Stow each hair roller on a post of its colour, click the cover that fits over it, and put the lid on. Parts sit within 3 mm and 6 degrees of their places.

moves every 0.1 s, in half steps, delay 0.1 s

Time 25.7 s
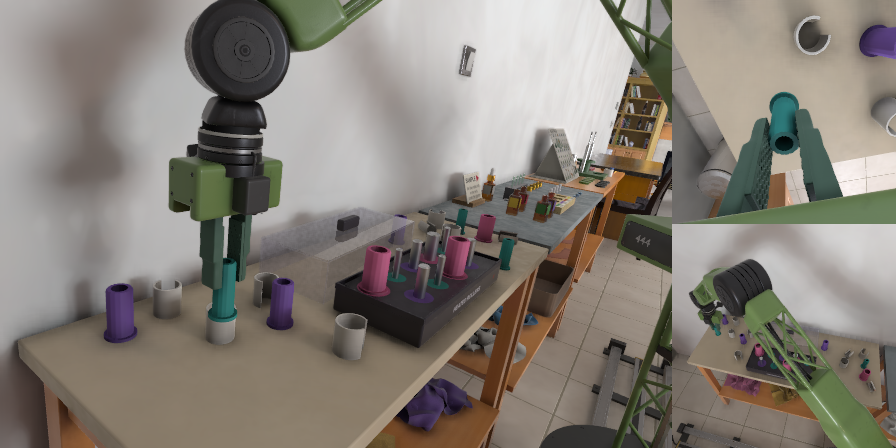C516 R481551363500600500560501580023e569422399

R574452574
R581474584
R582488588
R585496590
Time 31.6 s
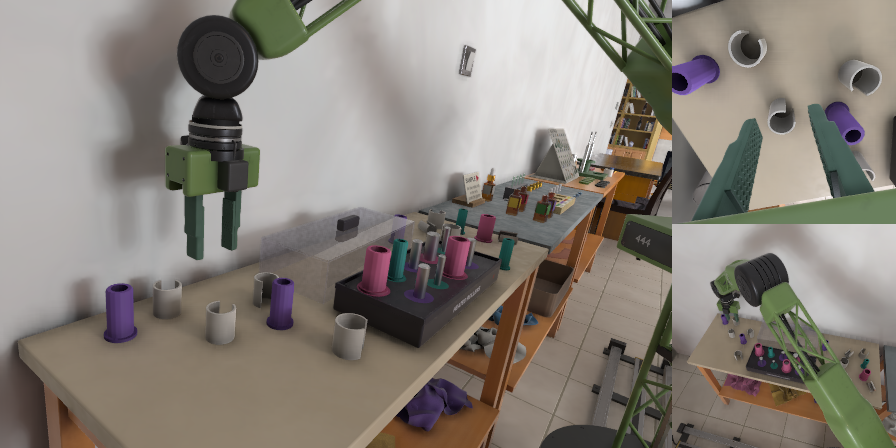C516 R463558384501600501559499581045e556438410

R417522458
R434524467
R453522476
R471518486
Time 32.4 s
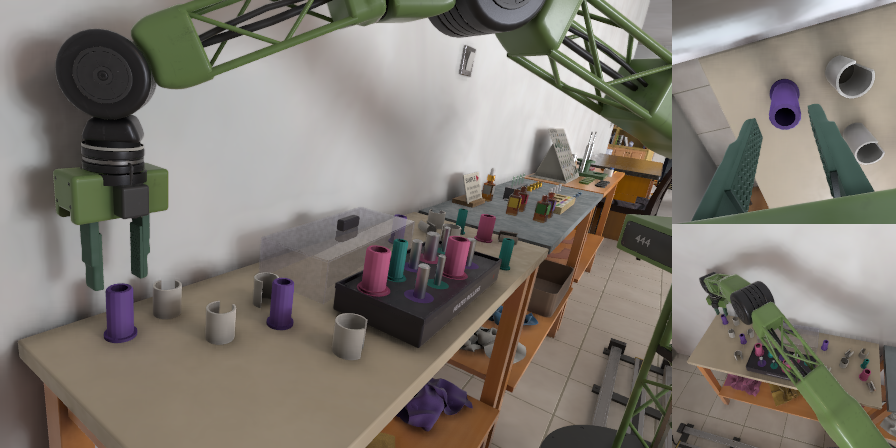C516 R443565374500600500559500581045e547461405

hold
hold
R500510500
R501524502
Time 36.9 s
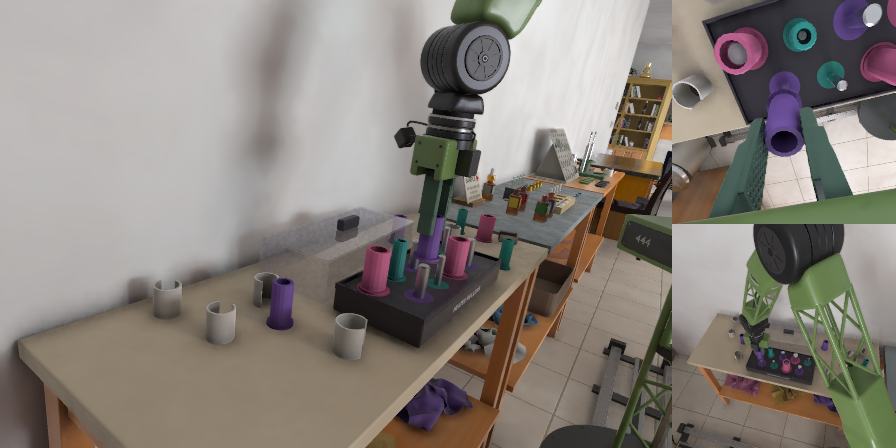C516 R544548404500600500560500580030e598384421

hold
R500500500
R500504500
R500510500
R500516500
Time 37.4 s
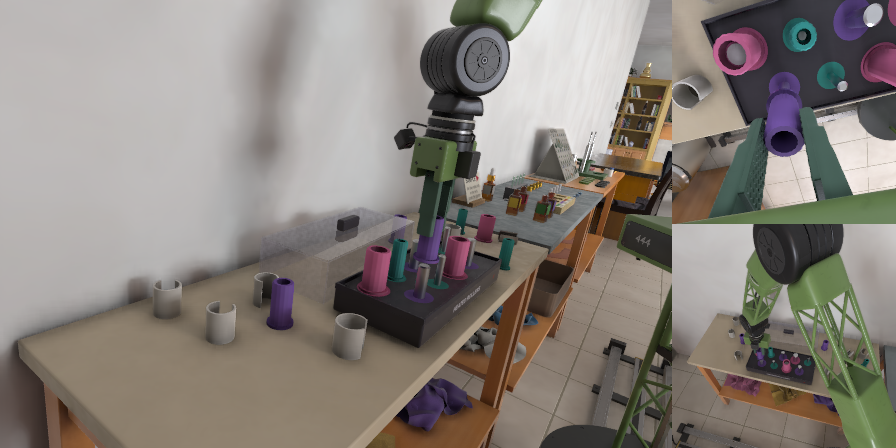C516 R544549404500600500560500580030e598385420

R500520500
R498528501
R498540501501500502500
R500548500
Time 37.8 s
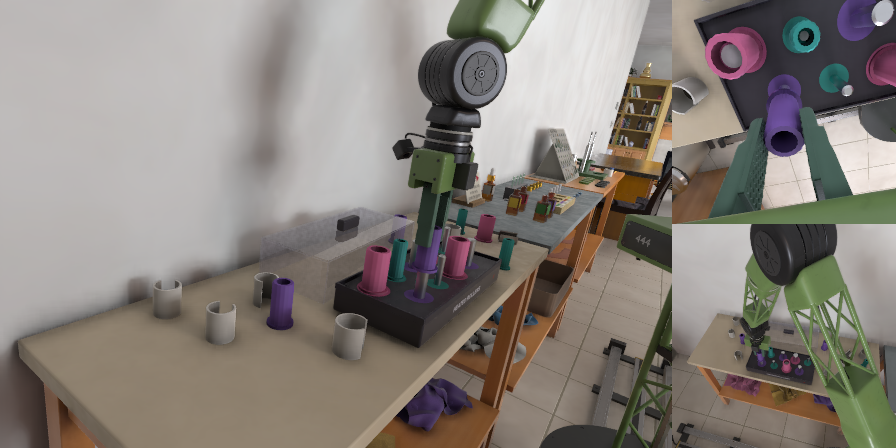C516 R544554404500600500560500580030e593389419

R500544500
R500534500
R500524500
R500512500
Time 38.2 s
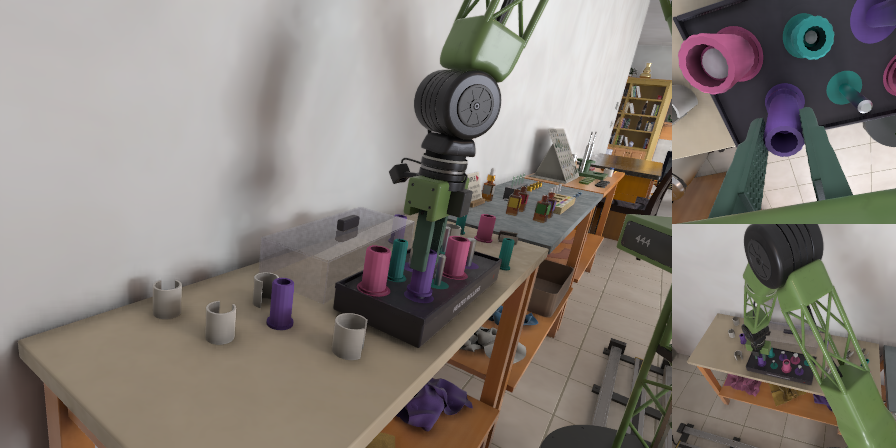C516 R544563404499600501560500580030e588394417

hold
R500502500
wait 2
R500502500500500500515
hold
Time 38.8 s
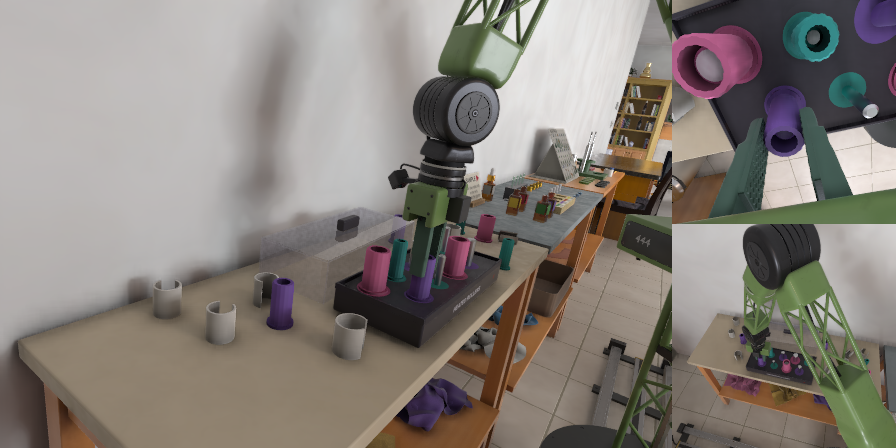C516 R544564404499600500560500580030e588394417

hold
hold
R500494500
R500482500
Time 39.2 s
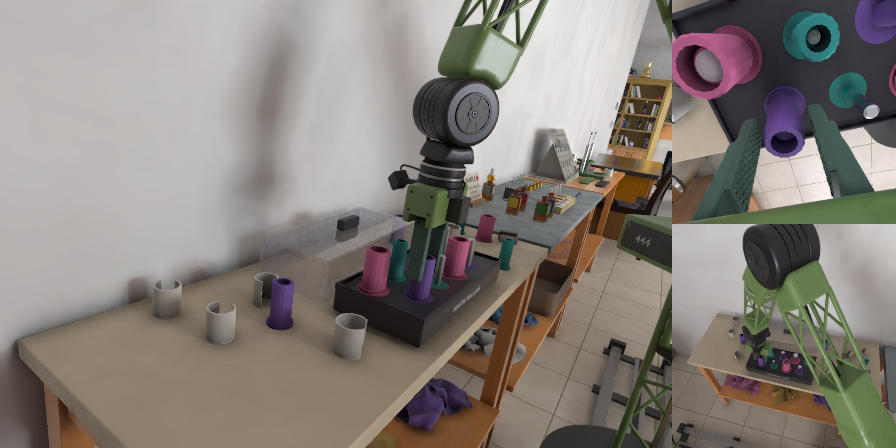C516 R544564404499600500560500580045e588394417

R498464501
R491440498
R471432492
R428454482
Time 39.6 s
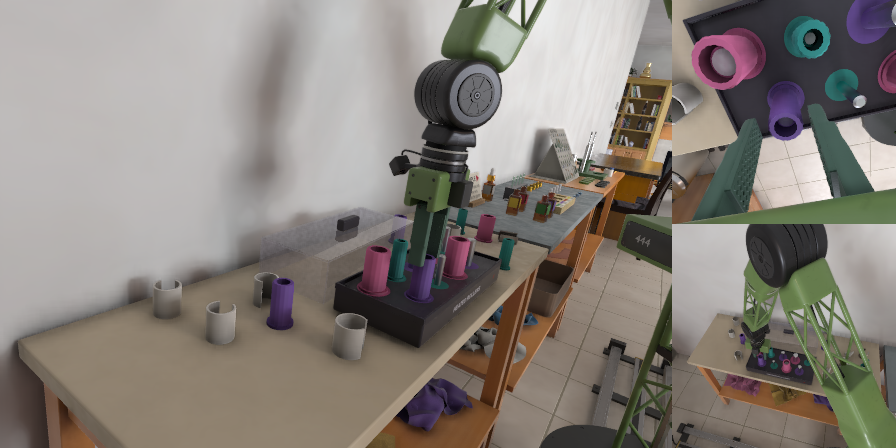C516 R542554404499600500560500580045e594388420

R391482472
R380498469
R382504468
R380514469500500500500
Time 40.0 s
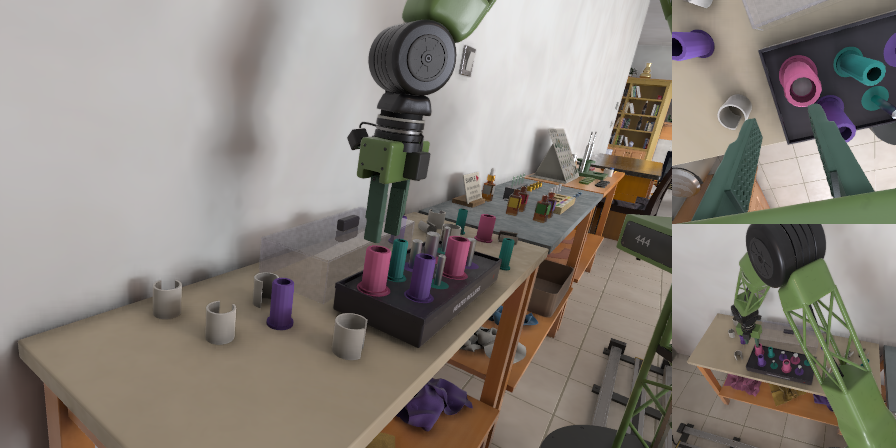C516 R520550398500600501560500580045e585396418

R389526470
R407538475498498501500
R430546481
R455552488
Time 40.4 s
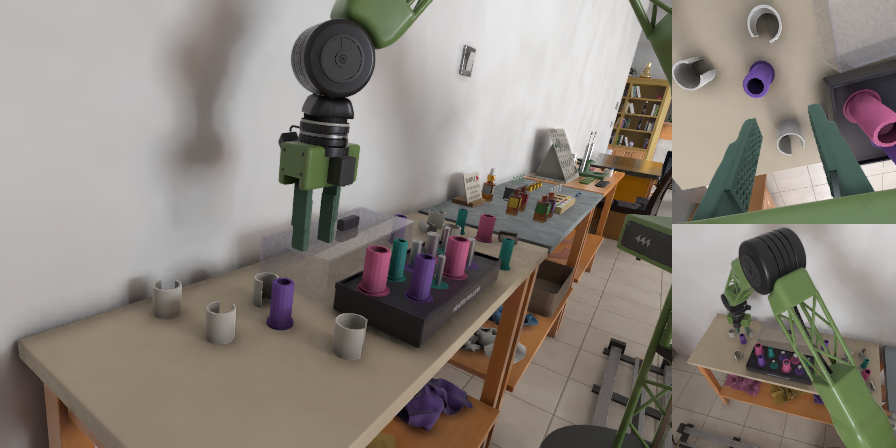C516 R497556393501600500559500581045e573411415

R477546492
R491532497
R498520499
hold
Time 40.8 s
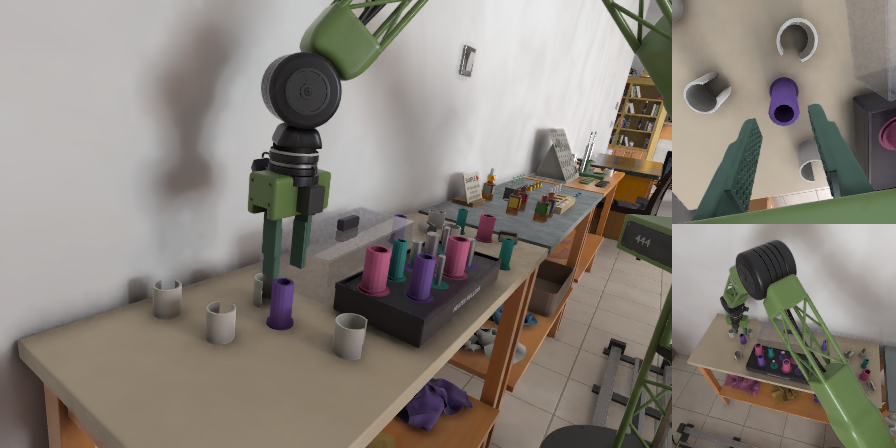C516 R493565392500600500559500581045e568417414

hold
hold
R501512502
R501524502
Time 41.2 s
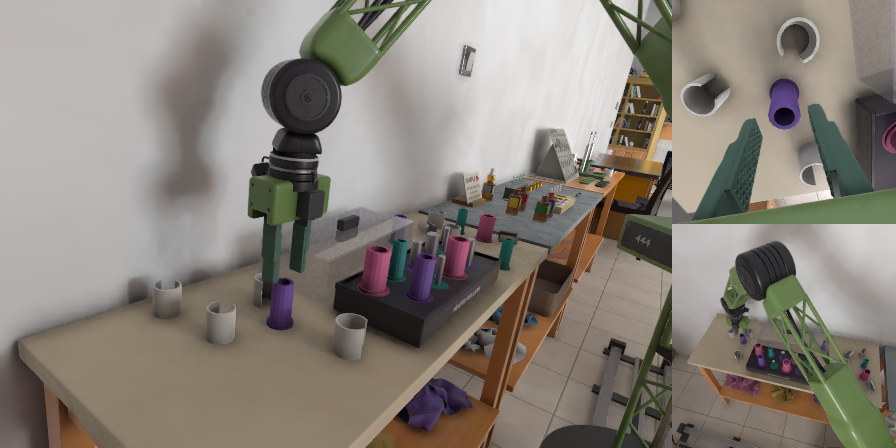C516 R493565392500600500559500581045e568418414

R498536501
R500538500500502500500
R500532500
R500518500500500500500
